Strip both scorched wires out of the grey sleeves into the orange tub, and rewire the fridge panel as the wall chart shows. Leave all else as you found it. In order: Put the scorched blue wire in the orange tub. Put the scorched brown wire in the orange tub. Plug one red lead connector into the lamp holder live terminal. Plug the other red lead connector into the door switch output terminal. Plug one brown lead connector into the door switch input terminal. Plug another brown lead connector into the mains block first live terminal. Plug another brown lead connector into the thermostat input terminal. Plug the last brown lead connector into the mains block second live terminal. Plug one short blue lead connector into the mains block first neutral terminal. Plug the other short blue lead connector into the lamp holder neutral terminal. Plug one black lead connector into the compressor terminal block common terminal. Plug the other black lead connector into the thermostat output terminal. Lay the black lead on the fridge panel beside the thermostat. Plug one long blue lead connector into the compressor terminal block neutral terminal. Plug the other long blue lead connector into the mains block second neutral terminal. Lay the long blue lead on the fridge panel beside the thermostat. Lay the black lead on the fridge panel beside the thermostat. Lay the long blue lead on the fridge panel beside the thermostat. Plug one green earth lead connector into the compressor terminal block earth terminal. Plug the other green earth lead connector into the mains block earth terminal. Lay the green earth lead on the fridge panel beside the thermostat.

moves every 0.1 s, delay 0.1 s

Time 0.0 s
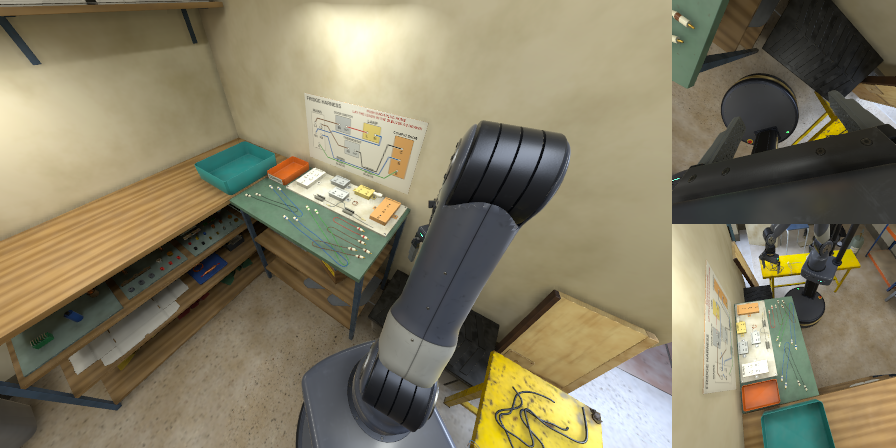C546 R575647359500600501595500530110e545533302 E482546

hold
B501502498
B503506494
B506513488
B509520481
B512526475
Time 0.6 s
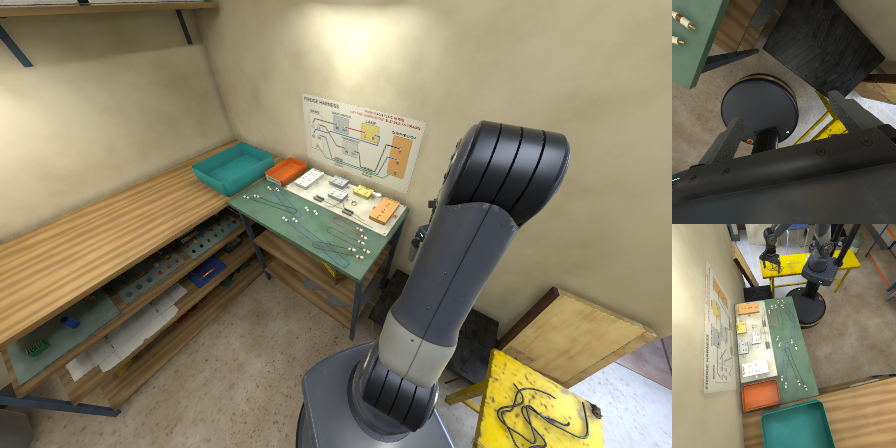C546 R575647359500600501595500530110e545533302 E482546

B514531469
B517536464
B520541459
B523547454
B525551450
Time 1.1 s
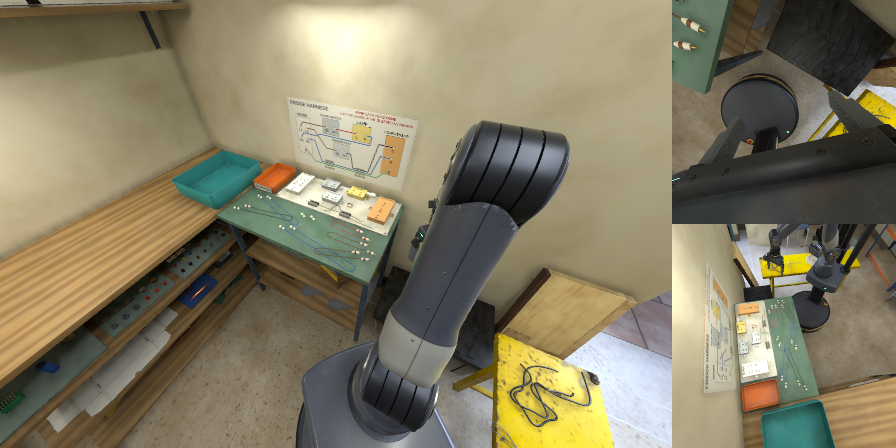C546 R575647359500600501595500530110e545533302 E482546

B526554447
R500500500 B528557443
B530559440
B531560439
B532563437
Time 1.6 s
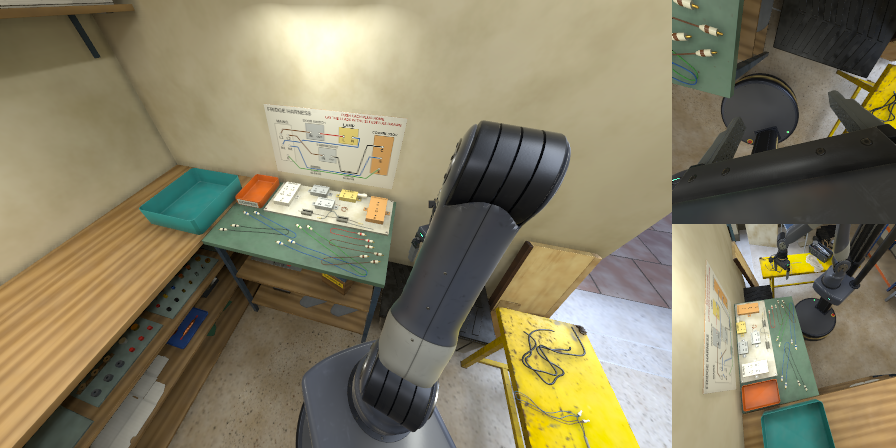C546 R575647359500600501595500530110e545533302 E482546

B532563437
B531563438
B531562438
B531562438
B530560441
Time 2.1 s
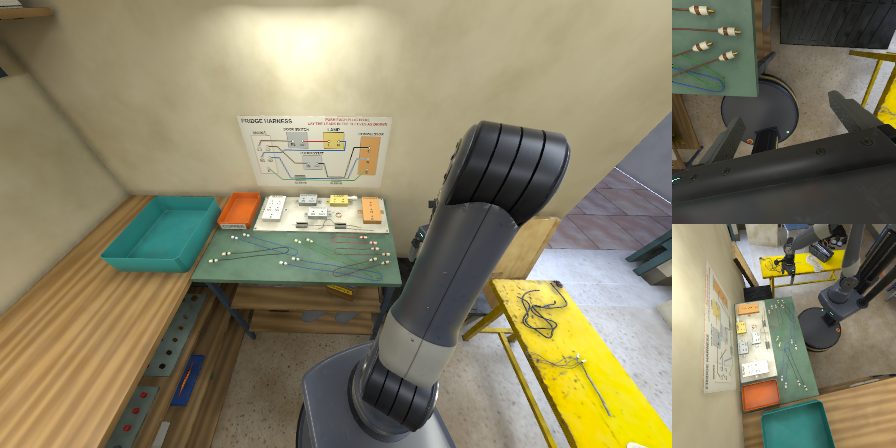C546 R575647359500600501595500530110e546533302 E482546

B529558443
B527553446
B525549450
B522546455
B520542459
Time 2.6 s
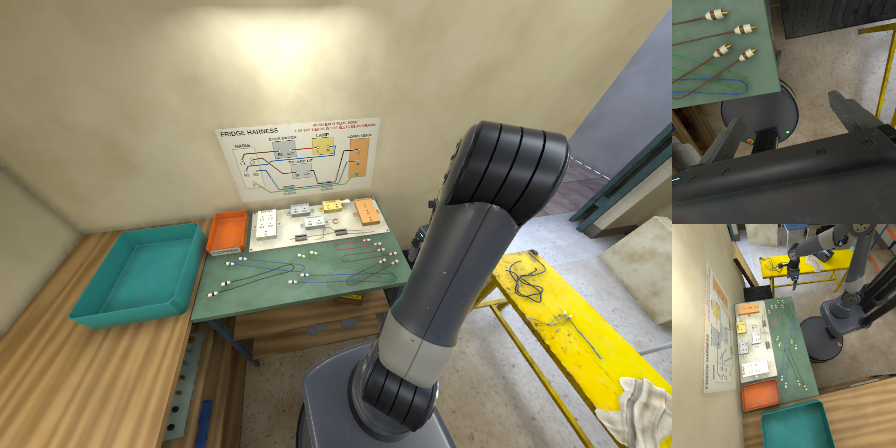C546 R575647359500600501595500530110e546533302 E482546

B518537463
B514530470
B512526474
B509519481
B506513487
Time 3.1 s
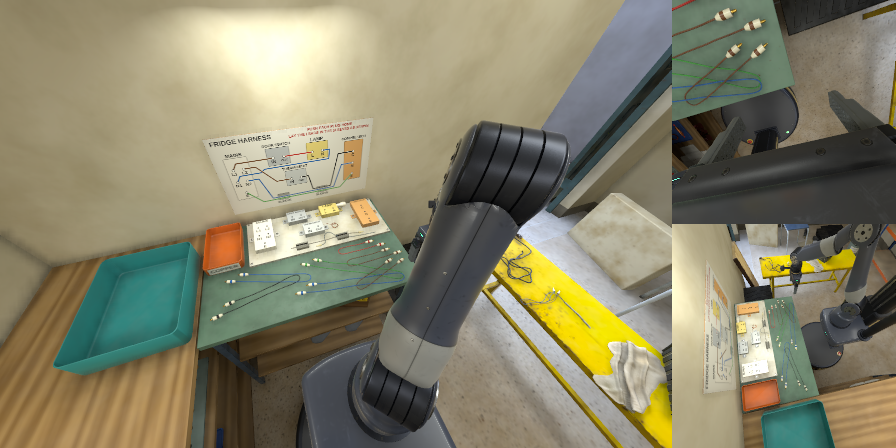C546 R575647359500600501595500530110e546533302 E482546

B502506494
hold
hold
hold
hold
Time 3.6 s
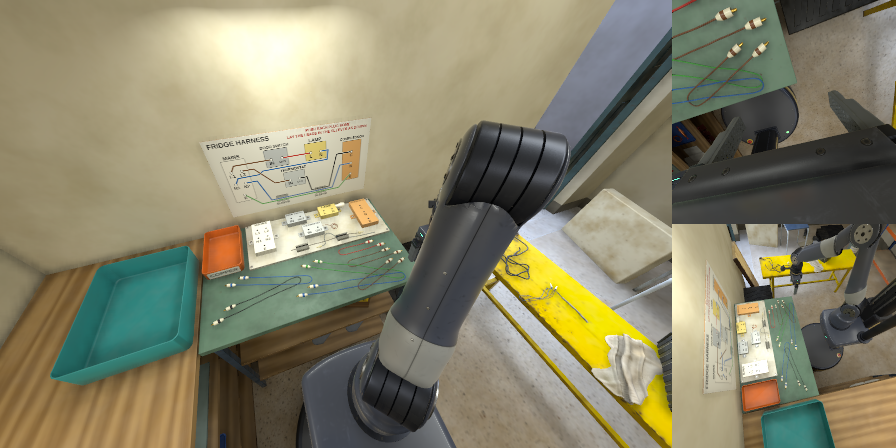C546 R575647359500600501595500530110e546533302 E482546

E503500
E520499
E546498
E566497
E566497
E546498
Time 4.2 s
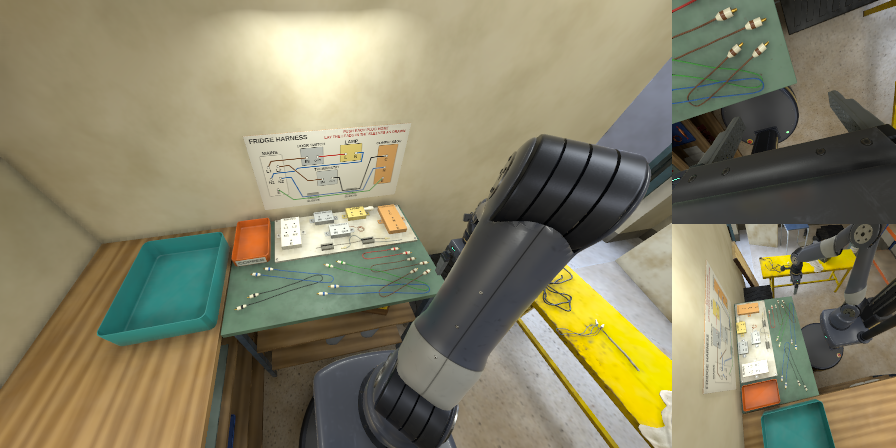C545 R599648342500600501599500511110e559533292 E493545

hold
hold
hold
hold
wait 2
R485495515500499500500
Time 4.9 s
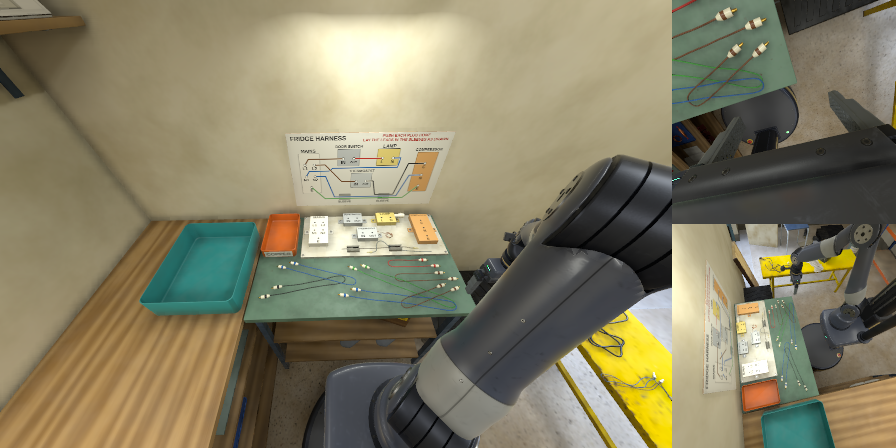C545 R612648329500600501600500499110e566533284 E500545

R470491531499498500500
R463490537498497500500
R464492536499498500500
R465493537500498500500
R465494537499497500500
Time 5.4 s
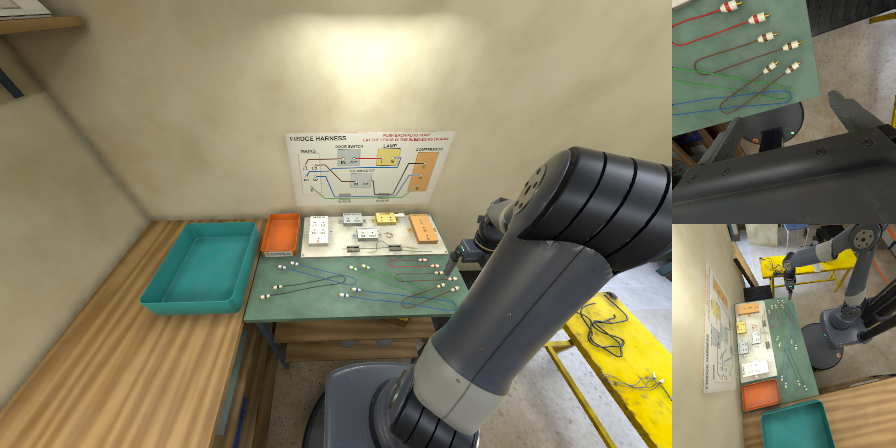C545 R595643346500600499600500503110e559534291 E500545

R464496537499497500500
R464497536499498500500
R464499536499498501500
R464499537500497501500
R465500537500497500500
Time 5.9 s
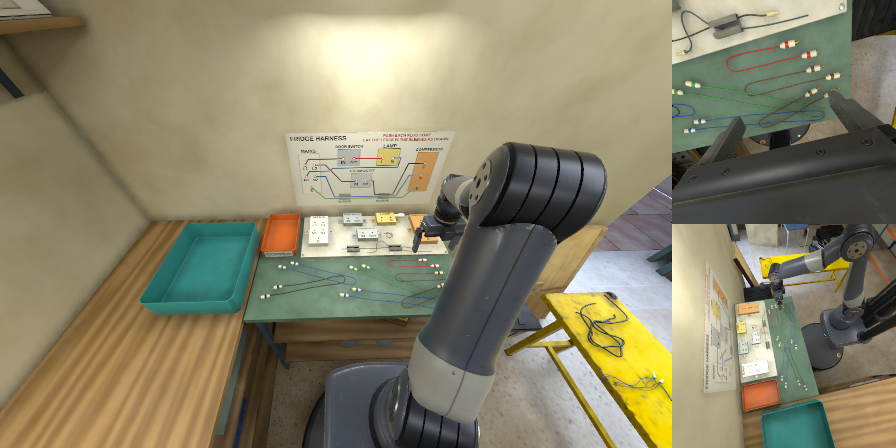C545 R575642367501600496600500508110e552538303 E500545

R464500537499498500500
R464500536499498500500
R465500536499498500500
R466500535499498500500
R469500531500498501500
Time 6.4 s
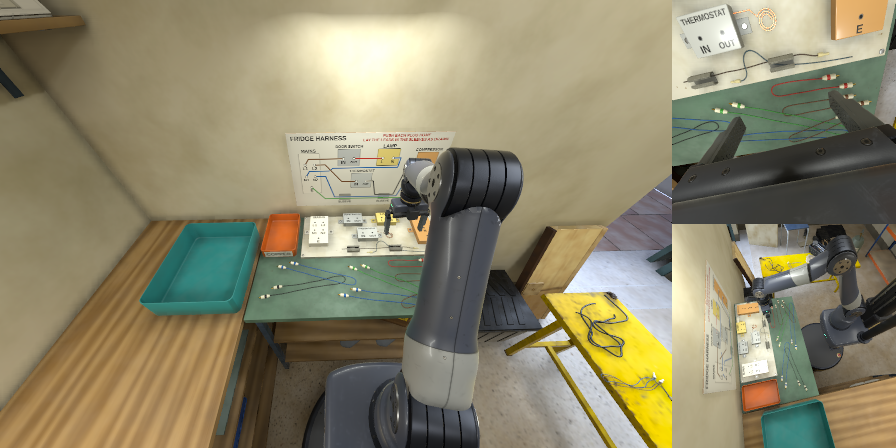C545 R556642387501600493599499512110e545547317 E500545

R476499524500498501500
R484499517
R492499509
hold
hold
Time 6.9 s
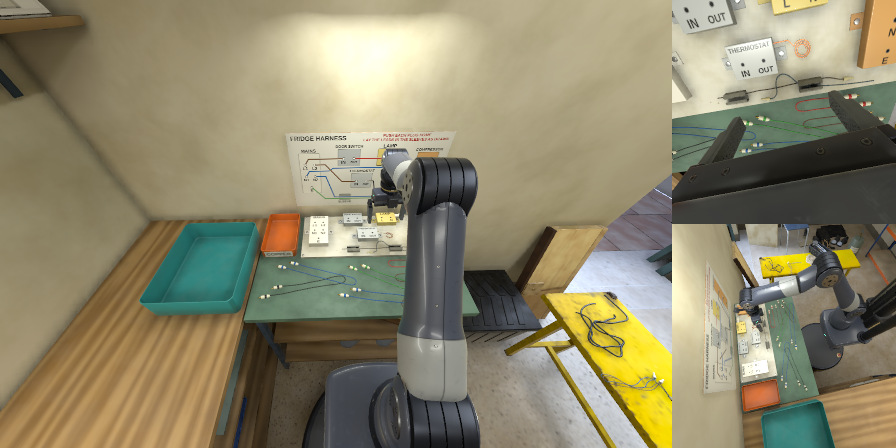C545 R546642397501600493599500514110e542553323 E500545

hold
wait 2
R500499498
R501499498
hold
hold
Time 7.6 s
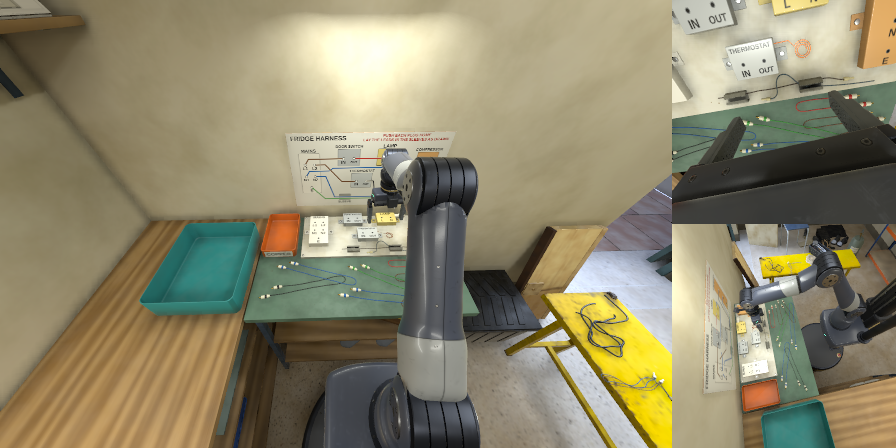C545 R546642397501600493599500514110e542552323 E500545

hold
R501511501501491500460
R503522502502482500460
R503525503502478500460
R503521503502477501460
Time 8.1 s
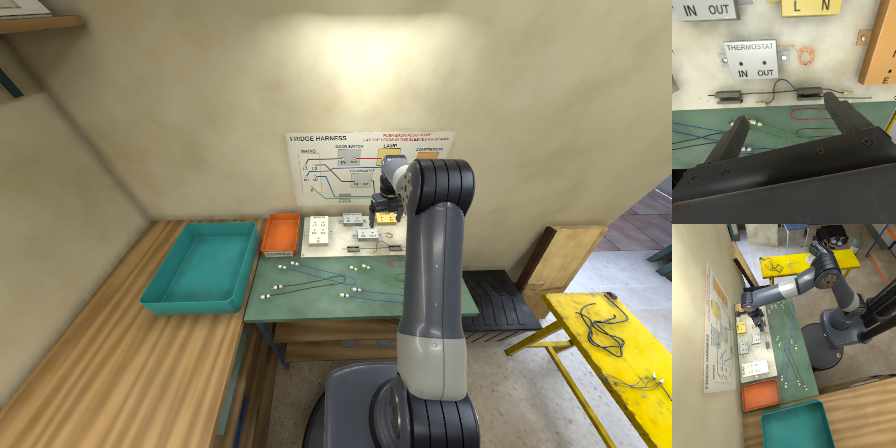C545 R547650398502600495593500536089e542555325 E500545

R502520502502476502460
R503520502503476502460
R503520502503476501460
R502520501502477501460
R501520500501484501460
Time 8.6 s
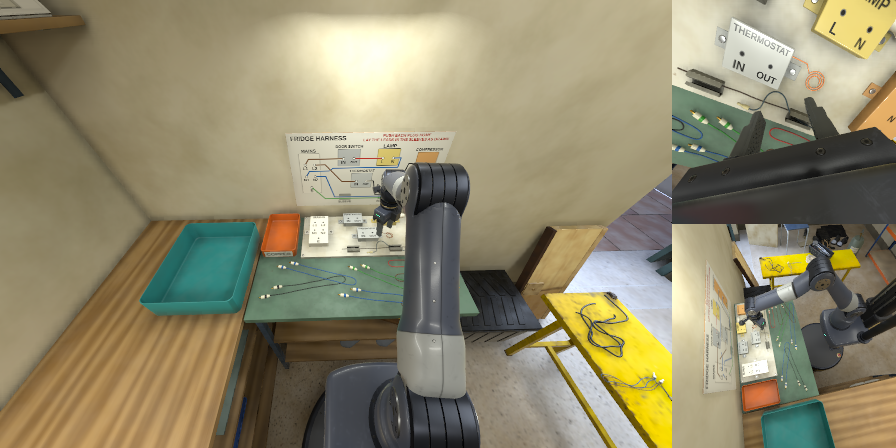C545 R548661400501600500567500574044e543558328 E500545

R501518500501492501467
R501510499
R500503499
hold
hold
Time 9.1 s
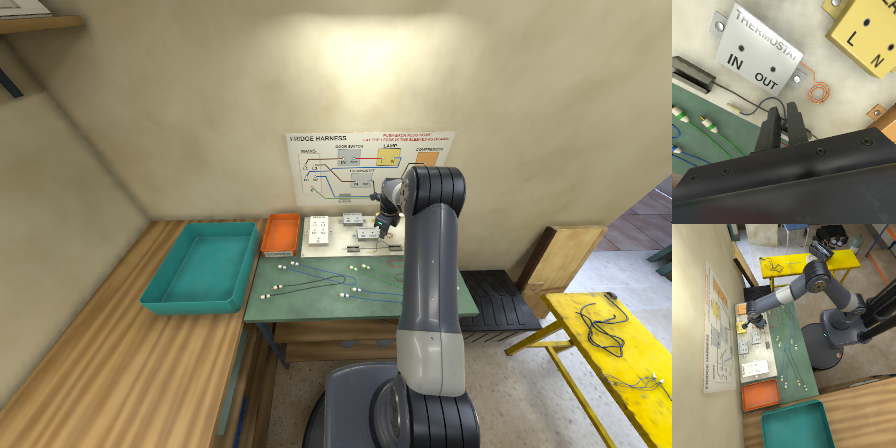C545 R548667400500600501562499578011e544561330 E500545

hold
hold
R502508496500504500500
R504517494500507500500
R504517495500507500500
R503513497500504500500
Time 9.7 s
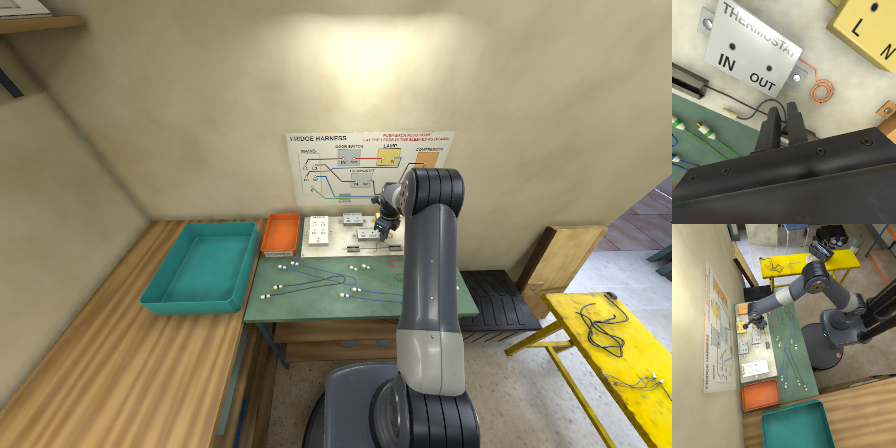C545 R549672399500600501568500573011e544563331 E500545

R501511498
R500509499500501500500
R500505499
hold
hold
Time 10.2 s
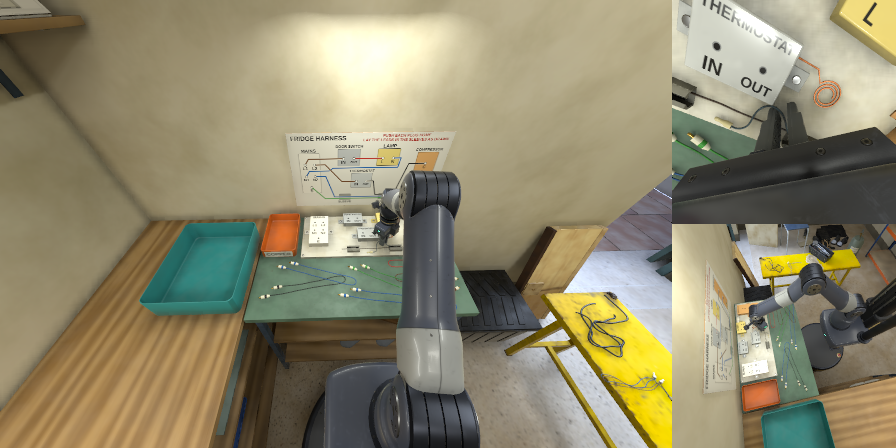C545 R549676398500600501569500572011e545565332 E500545

R501499499500500500497
hold
hold
R500499499500500500497
hold
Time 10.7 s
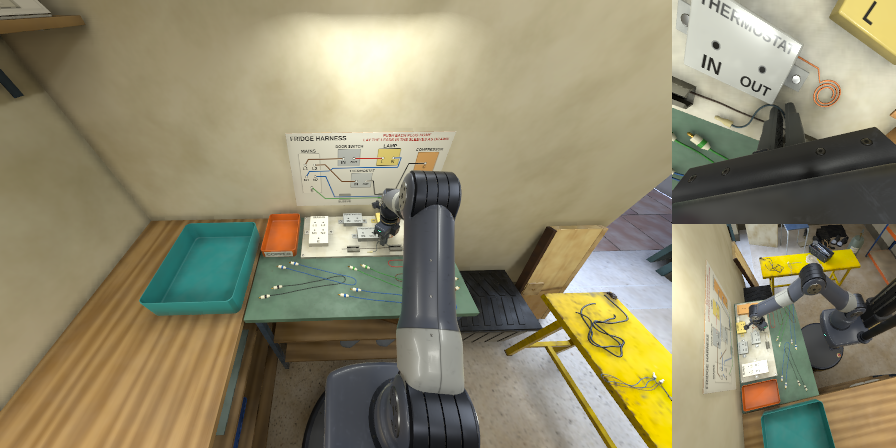C545 R550676398500600500569500572001e545565333 E500545

hold
hold
hold
R499486495
R498472490
R498465490
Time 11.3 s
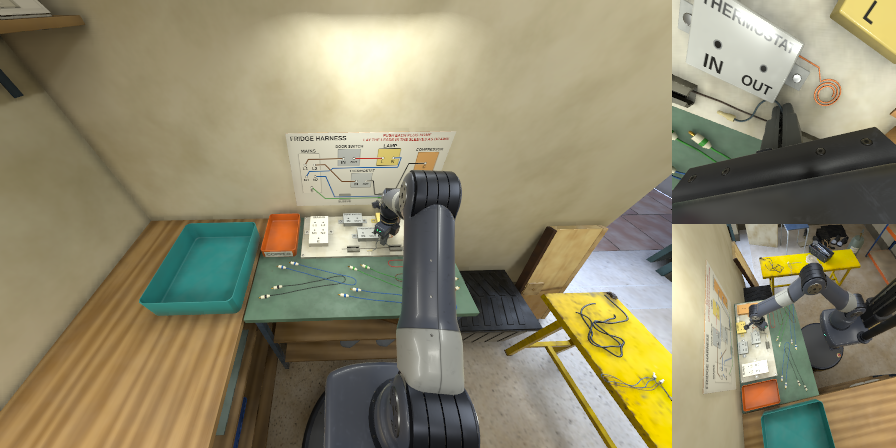C545 R549672397500600500569500572001e544560329 E500545

R498466491
R498465493501500501500
R498463494501502501500
R498457494503504503500
R496452494504506504500
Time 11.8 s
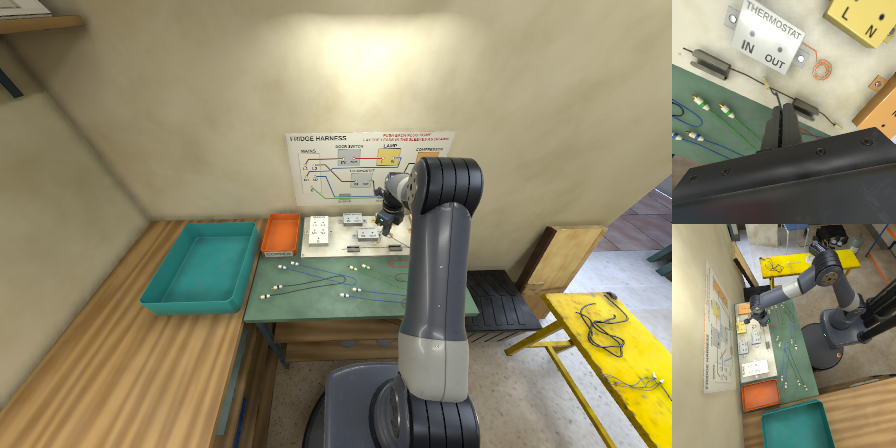C545 R548653393499600502571499571001e544549318 E500545

R491451496505507505500
R483452500505507505500
R474457504505507505500
R467462508506507505500
R462469511506507504500
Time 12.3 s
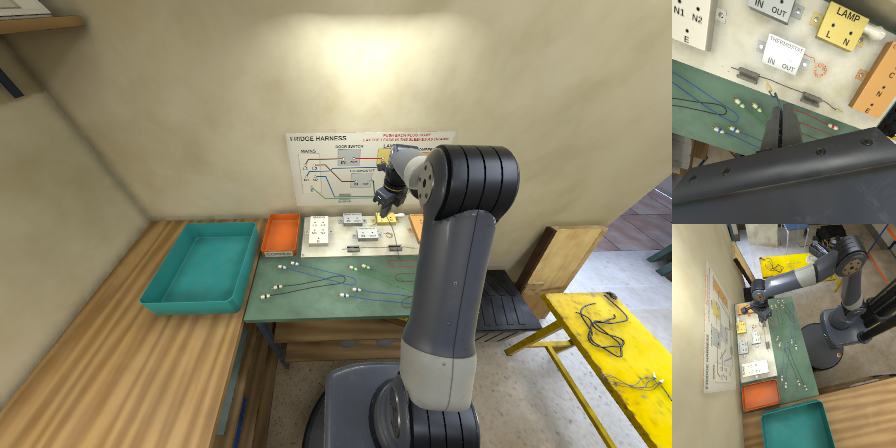C545 R538628394491599513579500561001e540539307 E500545

R457474512506507504500
R454481512506507505500
R453486511506507504500
R451492509506507504500
R450498508507507504500
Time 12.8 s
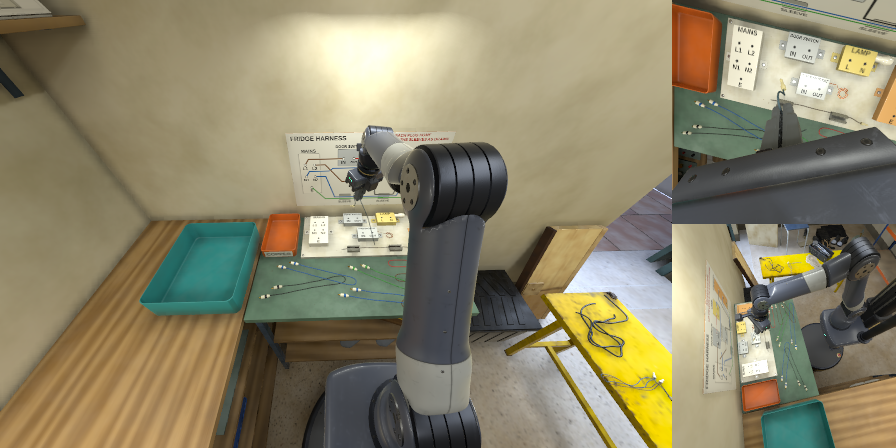C545 R513616400486596526587500549001e532538304 E500545

R451500507507507504500
R451501507507507504500
R451501507507507503500
R450501507507507503500
R451501507507506503500
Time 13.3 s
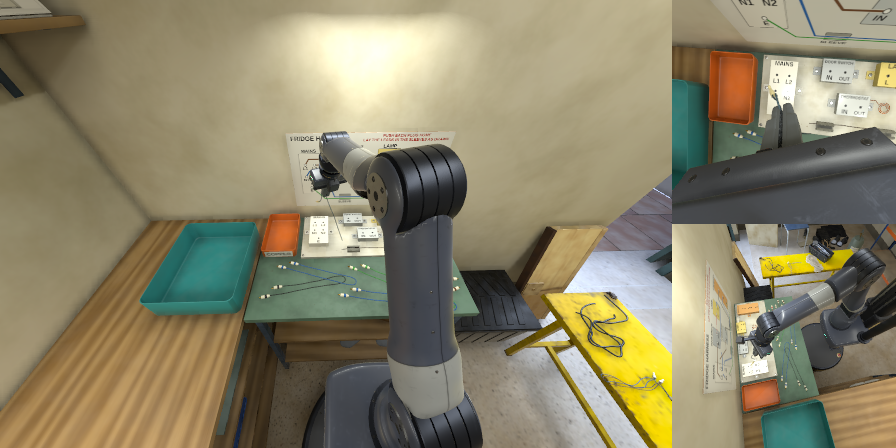C545 R486617405485591539593500536001e521541305 E500545

R452501507507506503500
R451500507507507502500
R451500507507507502500
R454501506506506502500
R460501505505505502500
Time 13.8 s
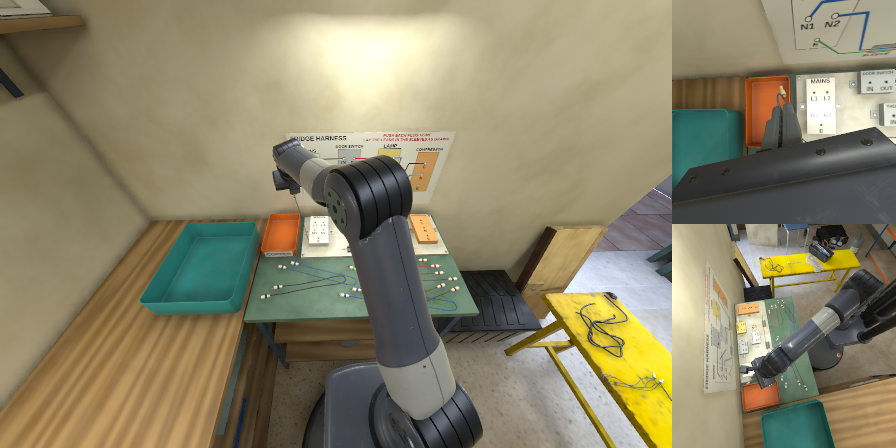C545 R458618409487584552597500524001e507548309 E500545

R468500504504503501500
R477500503502501501500
R489499501
hold
hold
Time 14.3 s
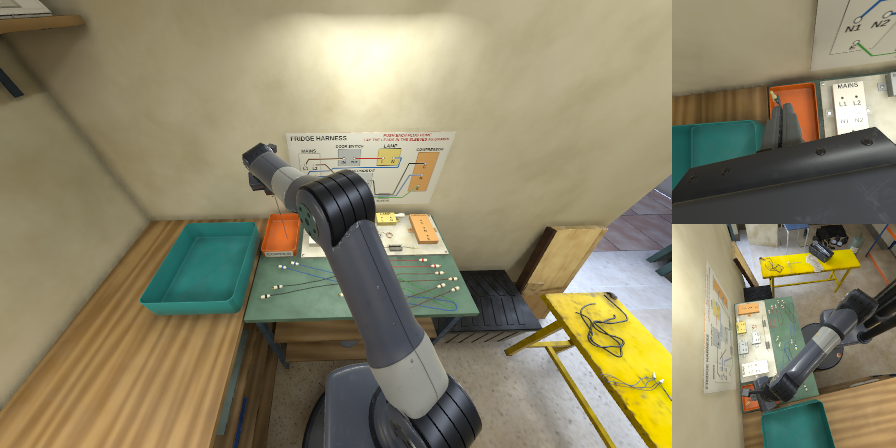C545 R445619411488582556598500520001e501553311 E500545

hold
hold
hold
hold
hold
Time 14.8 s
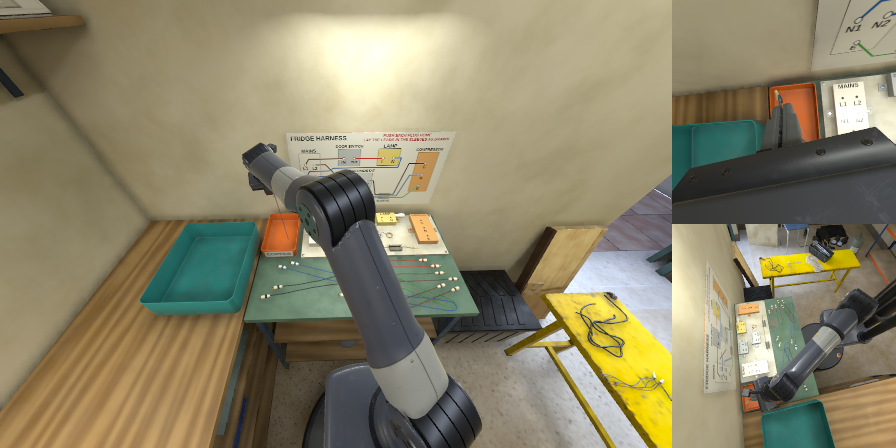C545 R445618411488582556598501520001e501553311 E500545

hold
hold
hold
hold
hold
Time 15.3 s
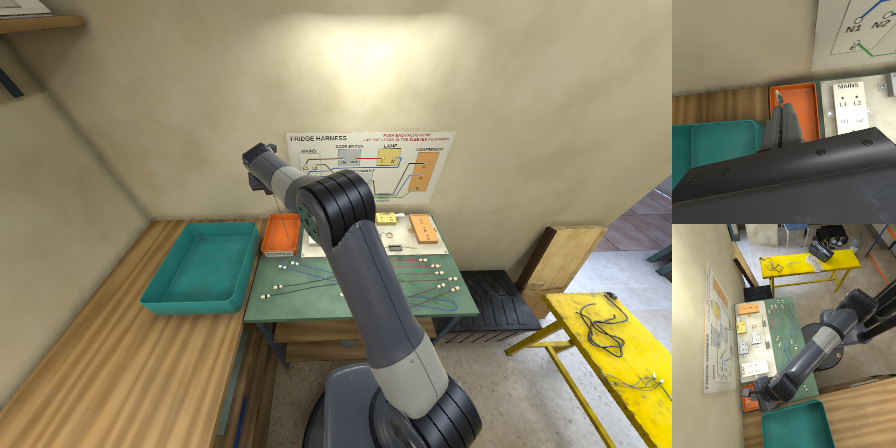C545 R445618411488582556598501520001e501553311 E500545

hold
hold
R493506511499502500500
R486515521497504499500
R488527516496504499500
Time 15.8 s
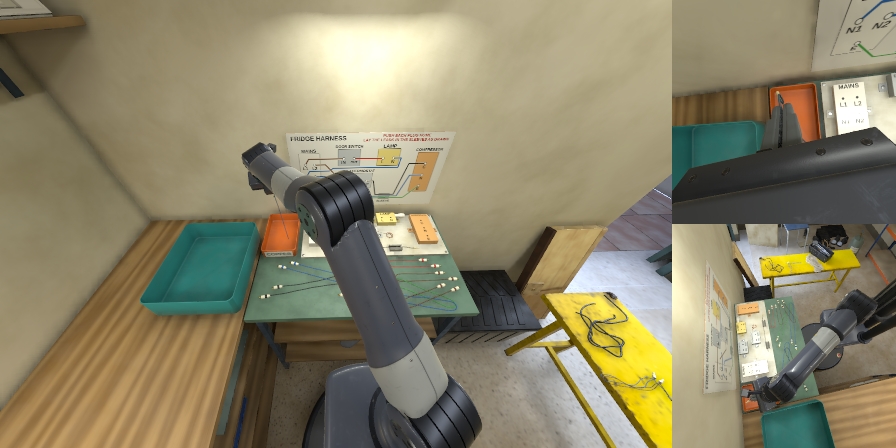C545 R443620415489583555598501518001e497561317 E500545

R496532504497503500500
R500534494497504500500
R501535488497504500500
R501535484497504500500
R501535483496504500500
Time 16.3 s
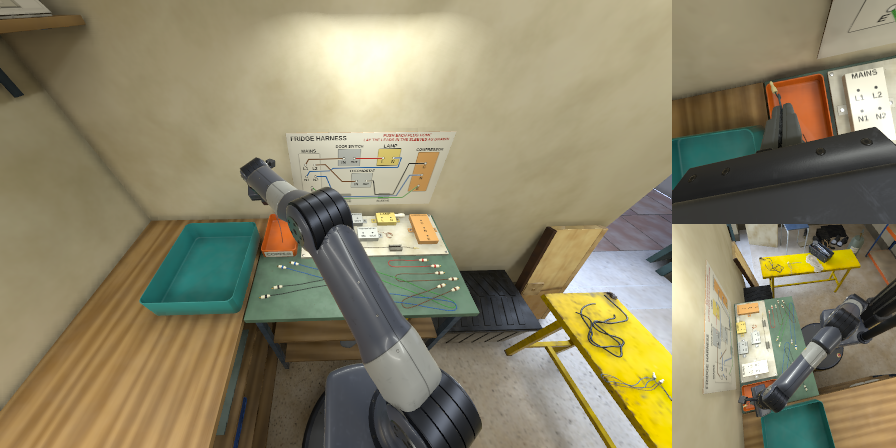C545 R441639414494587550599501511001e493567319 E500545

R500534483496504500500
R500535482496504499500
R500533483497503500500
R501535485497503500500
R501534486498502500500
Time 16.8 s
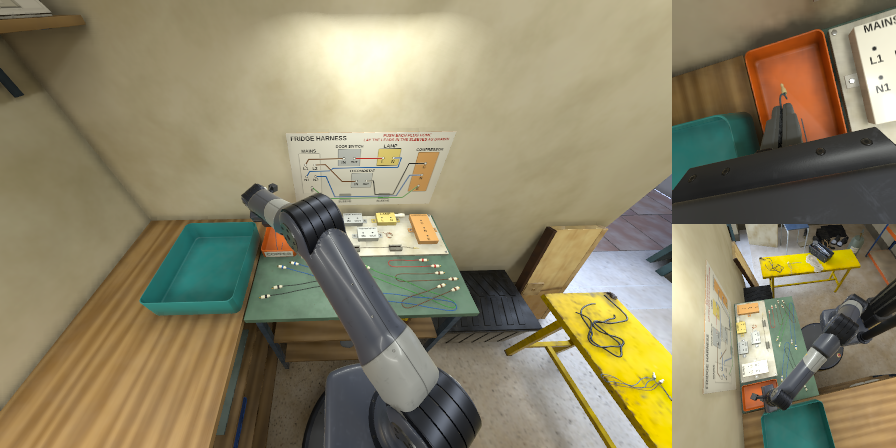C545 R440659405498590544600501504001e489572320 E500545

R500532488499501500500
R500526492
R501521496
R501511498
hold
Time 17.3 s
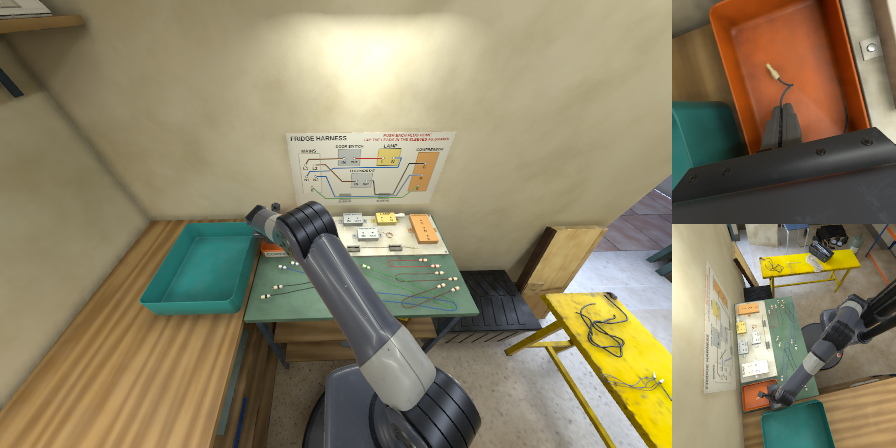C545 R440675401499591542600500502001e487577321 E500545

hold
R501499499
hold
R501499499500500500514
hold
hold
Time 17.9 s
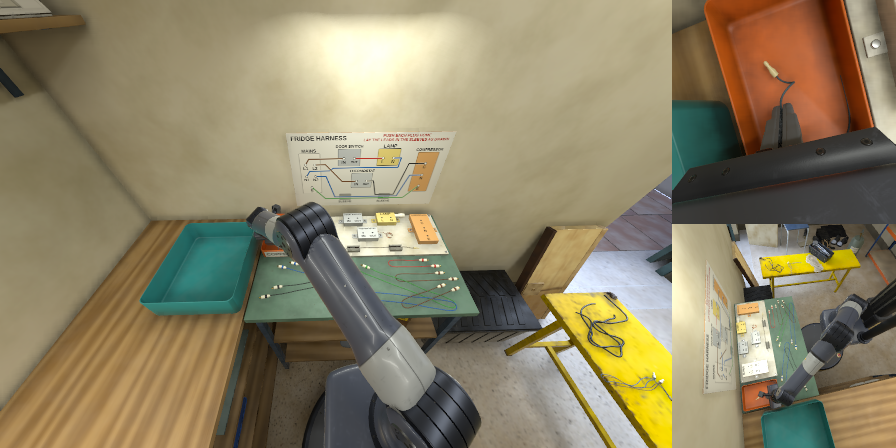C545 R440675401499591542600500502006e487577321 E500545

hold
hold
hold
R501487499500499500496
R501466497499497500500
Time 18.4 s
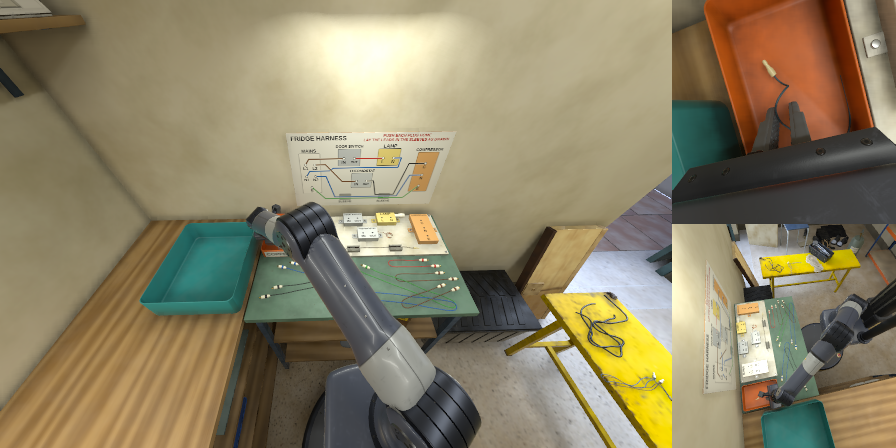C545 R440674401499591542600500502015e487576321 E500545

R506454494498493500500
R514456493496487500500
R525468495495483499500
R536482496495482499500
R542493496495482499500
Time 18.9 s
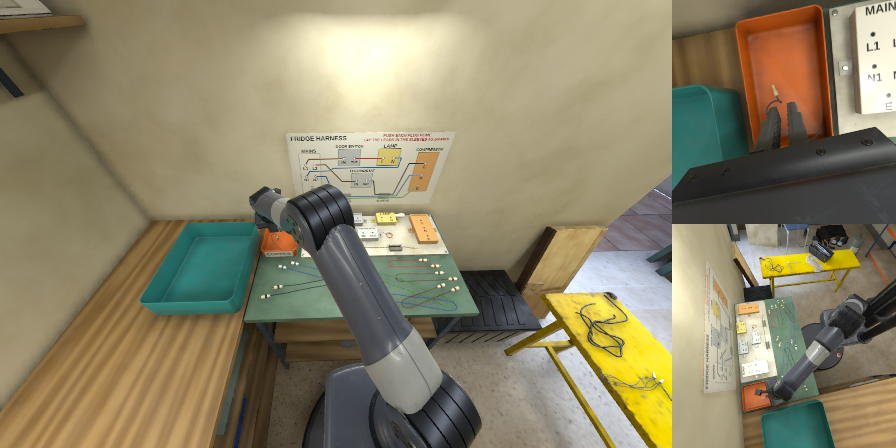C545 R448655399491593536597500524011e499560317 E500545

R545500496495482498500
R546503496495482497500
R545503496496482497500
R545503496496482497500
R545503496496482497500
